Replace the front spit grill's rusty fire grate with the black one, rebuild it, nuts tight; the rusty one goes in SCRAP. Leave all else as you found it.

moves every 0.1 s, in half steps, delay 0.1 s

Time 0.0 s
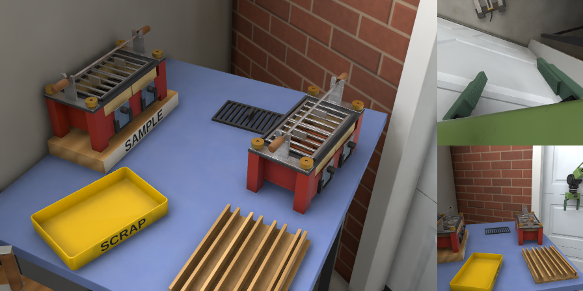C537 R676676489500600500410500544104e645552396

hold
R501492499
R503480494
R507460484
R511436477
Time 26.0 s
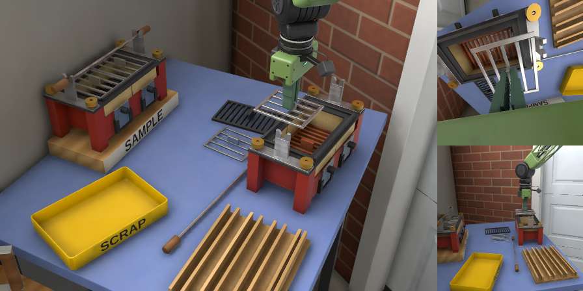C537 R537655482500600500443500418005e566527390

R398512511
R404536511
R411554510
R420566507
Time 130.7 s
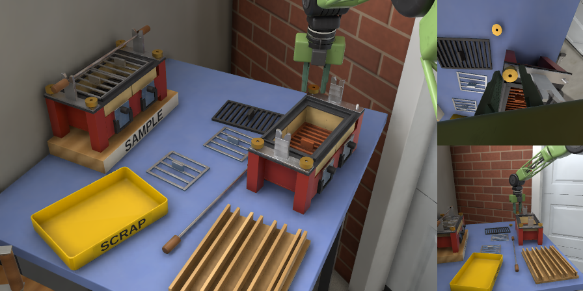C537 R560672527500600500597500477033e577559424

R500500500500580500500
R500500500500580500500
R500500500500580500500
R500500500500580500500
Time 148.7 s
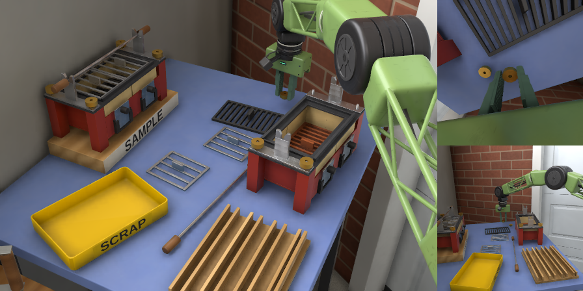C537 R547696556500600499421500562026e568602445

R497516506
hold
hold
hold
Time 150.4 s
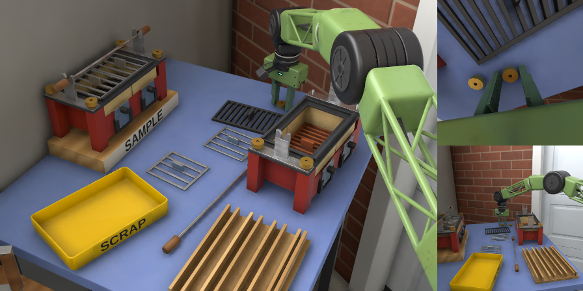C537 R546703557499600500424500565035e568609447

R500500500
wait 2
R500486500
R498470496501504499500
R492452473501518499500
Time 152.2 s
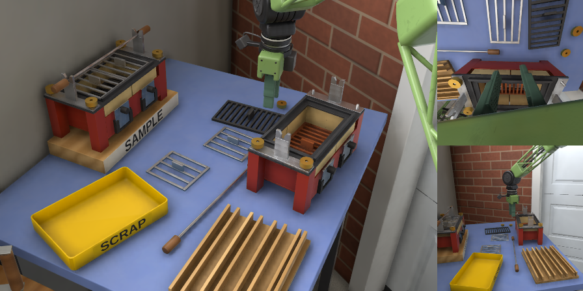C537 R531666502500600500537500593037e561546409

R472484396497558500500
R473486403497556500500
R475490410500552500500
R483490434500538500500
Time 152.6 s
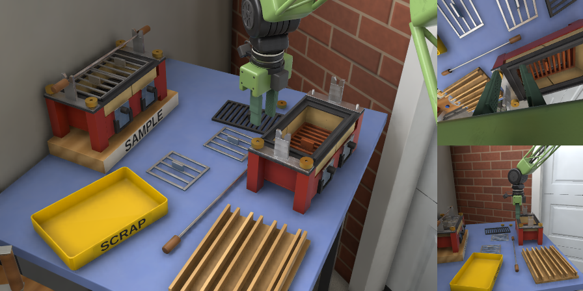C537 R525663480500600500573500569037e559533394

R488492461497522500500
R495500485497510500500
hold
hold
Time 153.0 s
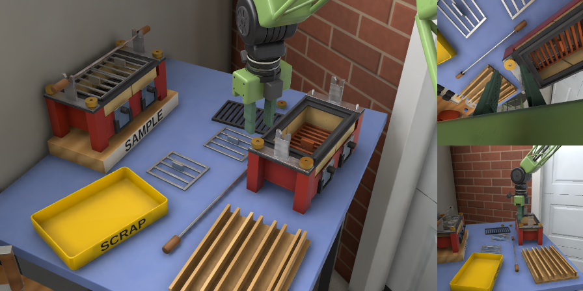C537 R523662472500600500582500557037e558528388

hold
hold
R500510500500500500497
R500524500500500500496
R500538500
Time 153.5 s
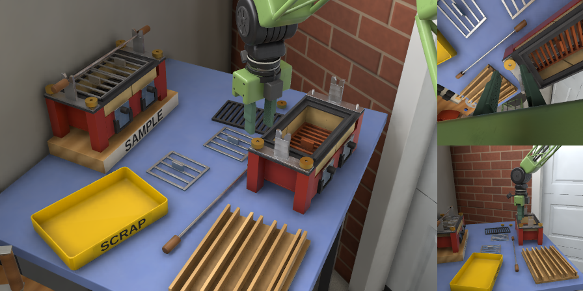C537 R523663472500600500582500557035e557528388

R499544501
R499538501
R499526499
R500510497
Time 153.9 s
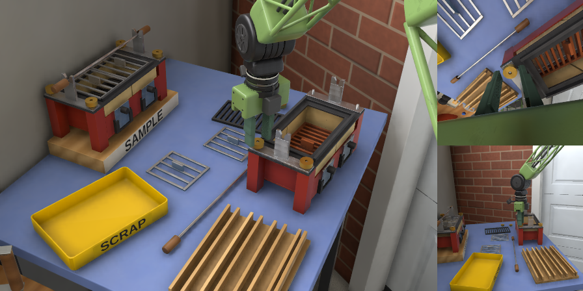C537 R523671473500600500582500557033e556532392

R500504500
hold
R500500500500500500467
hold
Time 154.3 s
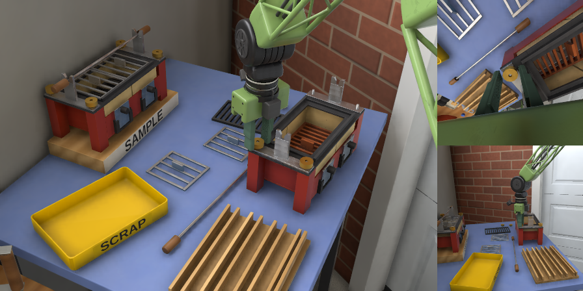C537 R523673472500600500582500557033e555532393

hold
hold
hold
hold
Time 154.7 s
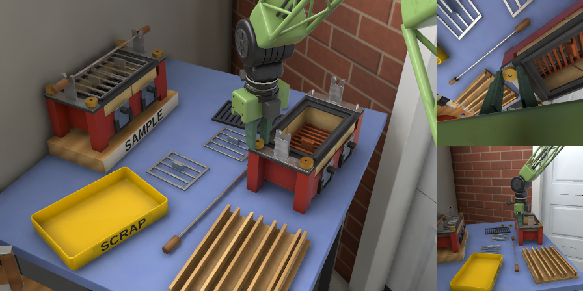C537 R523673472500600500582500557025e555532393

hold
hold
R500500500500466500500
R500500500500432500500
R500500500500420500500
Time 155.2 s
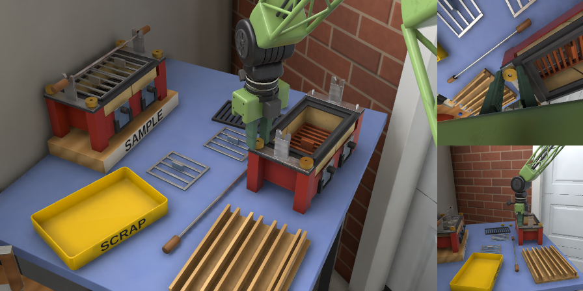C537 R523673472500600500576500565024e555532393

R500500500500418500500
R500500500500420500500
R500500500500420500500
R500500500500420500500
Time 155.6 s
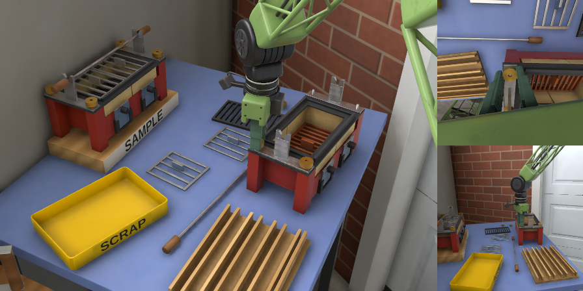C537 R523673472500600500524500597024e555532393

R500500500500420500500
R500500500500418500500
R500500500500418500500
R500500500500420500500
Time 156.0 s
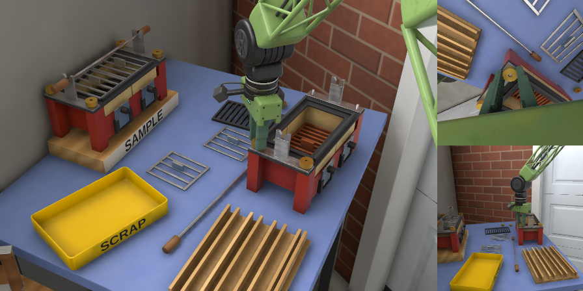C537 R523673472500600500463500593024e555532393

R500500500500420500500
R500500500500420500500
R500500500500420500500
R500500500500420500500
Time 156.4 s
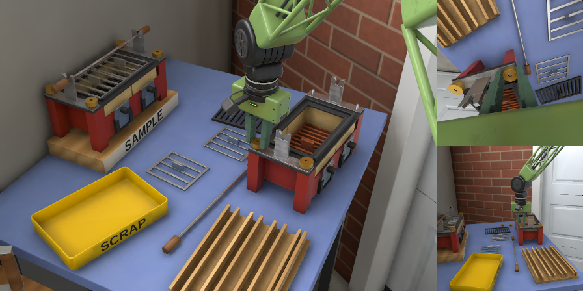C537 R523673472500600500416500555024e555532393

R500500500500420500500
R500500500500418500500
R500500500500418500500
R500500500500420500500
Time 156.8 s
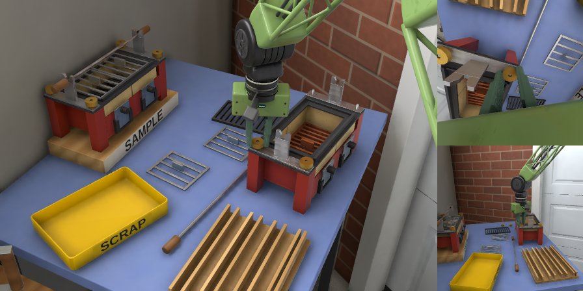C537 R523673472500600500400500496024e555532393

R500500500500420500500
R500500500500420500500
R500500500500420500500
R500500500500420500500
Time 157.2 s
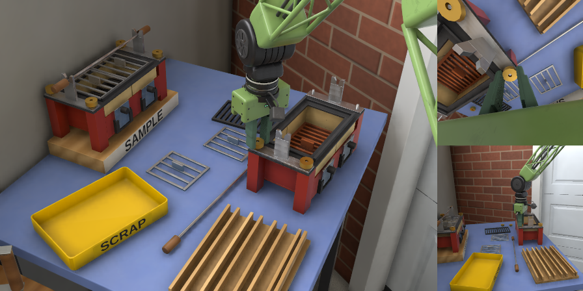C537 R523673472500600500421500439024e556532393

R500500500500420500500
R500500500500418500500
R500500500500418500500
R500500500500420500500
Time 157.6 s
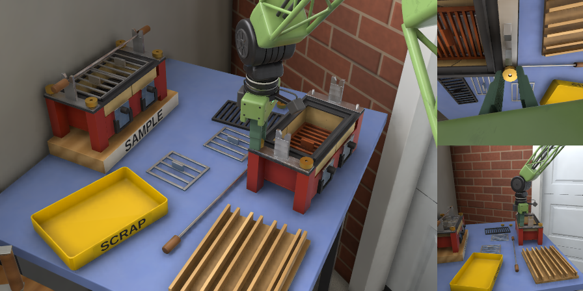C537 R523673472500600500471500404024e556532393

R500500500500420500500
R500500500500420500500
R500500500500420500500
R500500500500420500500
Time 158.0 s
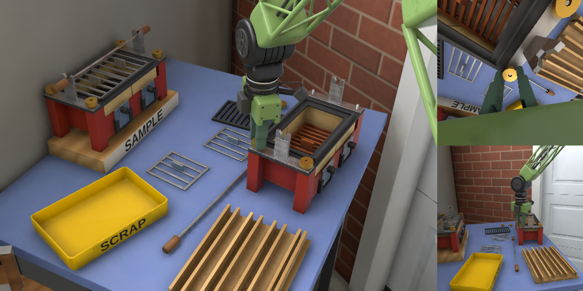C537 R523673472500600500525500403024e556532393

R500500500500420500500
R500500500500418500500
R500500500500418500500
R500500500500420500500
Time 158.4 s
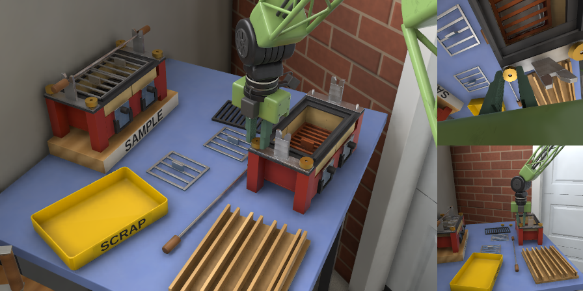C537 R523672472500600500581500441024e556532393

R500500500500420500500
R500500500500420500500
R500500500500430500500
R500500500500460500500
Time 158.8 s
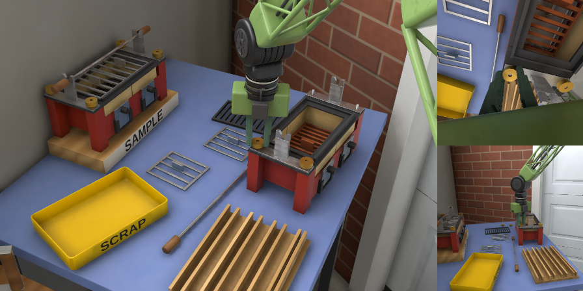C537 R523672472500600500600500499024e555532393

hold
hold
R500500500500500500510
R500500500500500500509
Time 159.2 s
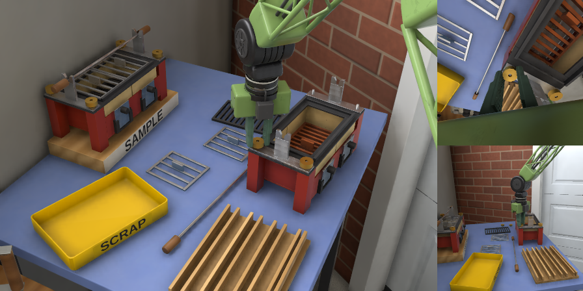C537 R523672472500600500599500517024e555532393

hold
hold
hold
R500500500500524500500
R500500500500558500500
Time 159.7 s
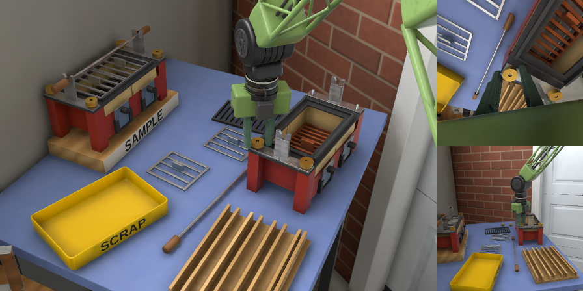C537 R523672472500600500599500517034e555532393

R500500500500576500500
R500500500500580500500
R500500500500582500500
R500500500500582500500
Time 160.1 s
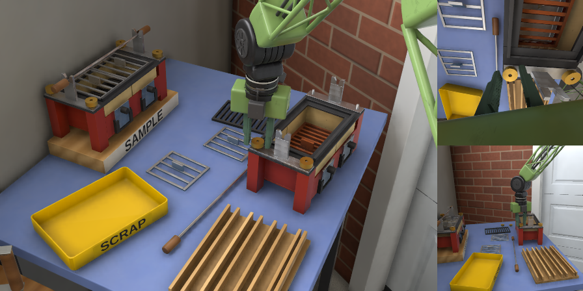C537 R523672472500600500594500466034e555532393

R500500500500580500500
R500500500500580500500
R500500500500580500500
R500500500500580500500
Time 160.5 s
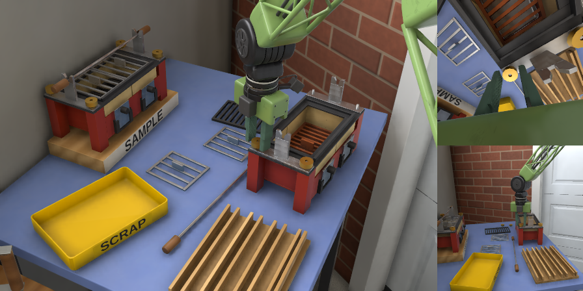C537 R523672472500600500556500417034e556532393

R500500500500580500500
R500500500500580500500
R500500500500580500500
R500500500500580500500
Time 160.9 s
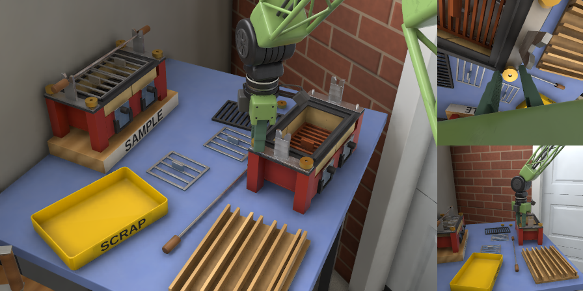C537 R523672472500600500498500400034e556532393

R500500500500580500500
R500500500500582500500
R500500500500582500500
R500500500500580500500
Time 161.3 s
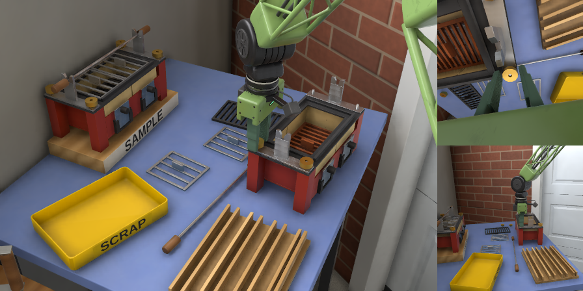C537 R523672472500600500440500420034e556532392

R500500500500580500500
R500500500500580500500
R500500500500580500500
R500500500500580500500
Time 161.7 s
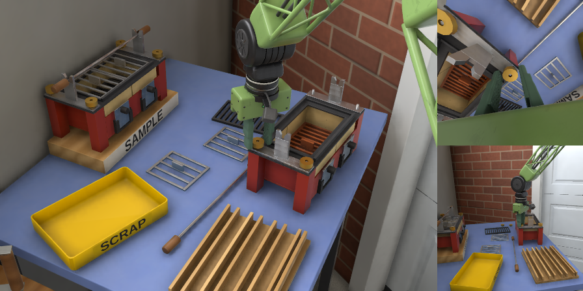C537 R523672472500600500405500469034e556532392

R500500500500580500500
R500500500500580500500
R500500500500582500500
R500500500500582500500
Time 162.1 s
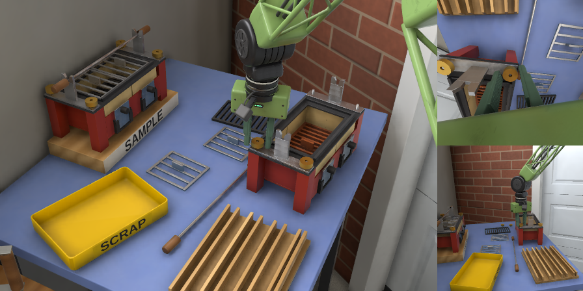C537 R523672472500600500405500530034e555532392

R500500500500580500500
R500500500500580500500
R500500500500580500500
R500500500500580500500
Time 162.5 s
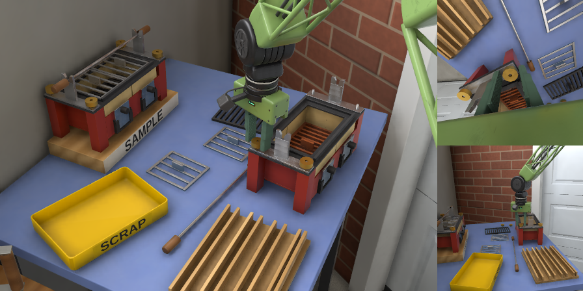C537 R523672472500600500440500580034e555532393

R500500500500580500500
R500500500500580500500
R500500500500580500500
R500500500500580500500
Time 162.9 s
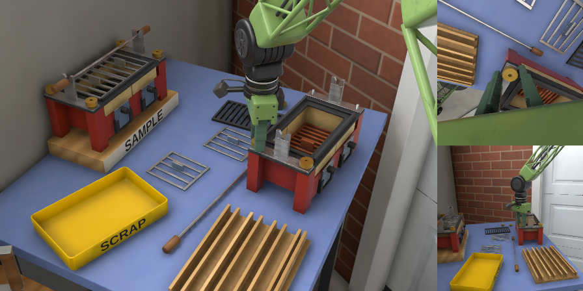C537 R523672472500600500489500599034e555532393

R500500500500580500500
R500500500500582500500
R500500500500582500500
R500500500500576500500
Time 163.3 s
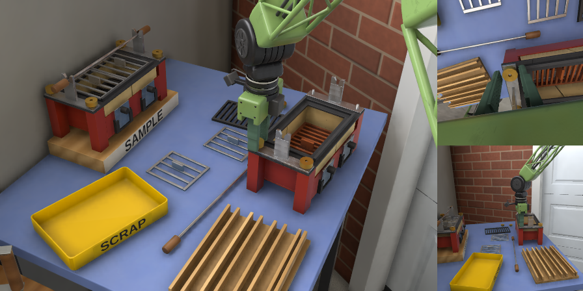C537 R523672472500600500556500583034e555532393

R500500500500548500500
R500500500500518500500
hold
R500500500500500500466
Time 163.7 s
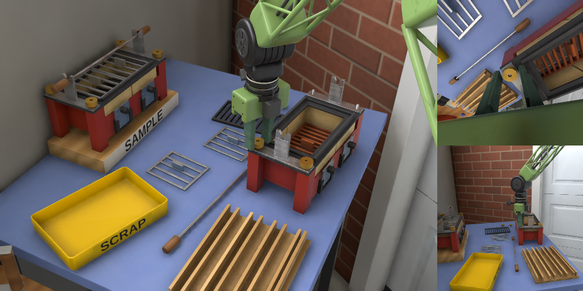C537 R523672472500600500582500557034e556532393

hold
hold
R500500500
hold
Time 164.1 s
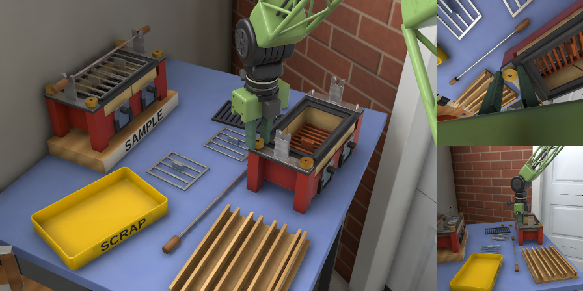C537 R523672472500600500583500556027e555532393

hold
R500500500500496500500
R500500500500468500500
R500500500500436500500
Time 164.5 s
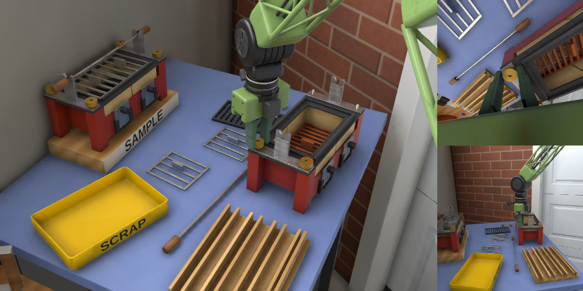C537 R523673472500600500582500557026e556532393

R500500500500422500500
R500500500500420500500
R500500500500420500500
R500500500500420500500
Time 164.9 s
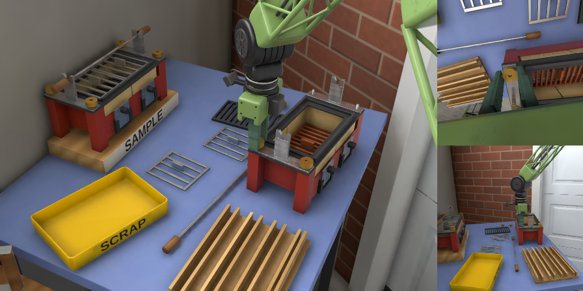C537 R523672472500600500547500588026e555532393

R500500500500420500500
R500500500500420500500
R500500500500420500500
R500500500500420500500
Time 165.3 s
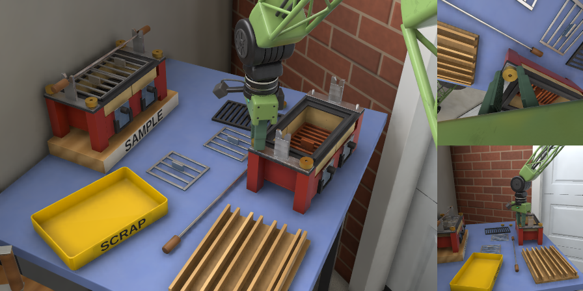C537 R523672472500600500488500599026e555532393

R500500500500418500500
R500500500500418500500
R500500500500420500500
R500500500500420500500
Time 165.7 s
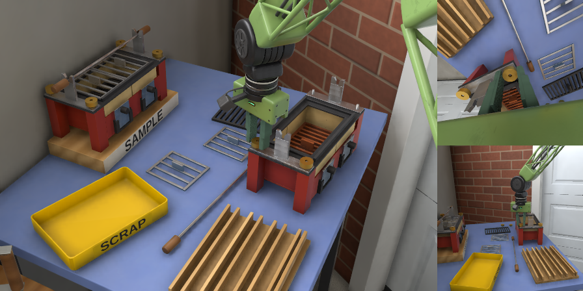C537 R523672472500600500432500573026e555532393

R500500500500420500500
R500500500500420500500
R500500500499420501500
R500500500499420501500
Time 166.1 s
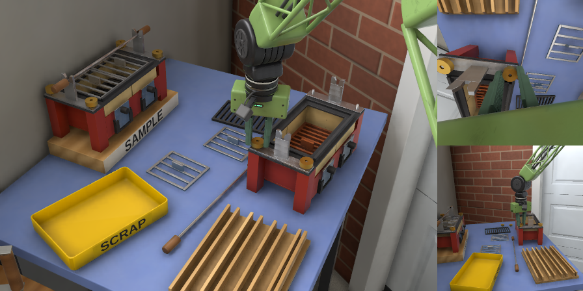C537 R523672472500600500401500513026e555532392

R500500500500418500500
R500500500500418500500
R500500500500420500500
R500500500500420500500
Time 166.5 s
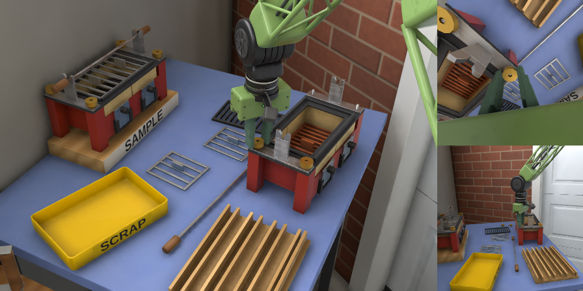C537 R523672472500600500412500453026e555532393

R500500500500420500500
R500500500500420500500
R500500500500420500500
R500500500500418500500
